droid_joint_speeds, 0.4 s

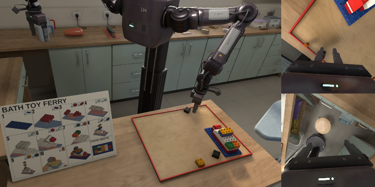R joints -34 140 25 90 -68 40 124, 512 -369 362, 0 0 -100, 0 -100 0, 110. L joints 63 123 -119 129 -38 -17 3, 116 439 68, 0 0 -100, 99 17 0, 31. Torso joints 849. Base. Camera 1053 685 779, -68 -46 -57, -60 79 8

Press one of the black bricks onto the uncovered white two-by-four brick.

[0.00, 0.00, 0.00, 0.00, 0.00, 0.00, 0.00, 0.00, -0.08, -0.14, -0.31, 0.18, 0.35, -0.31, -0.42, 0.72, 0.002, 0.000, 0.000, 0.000]
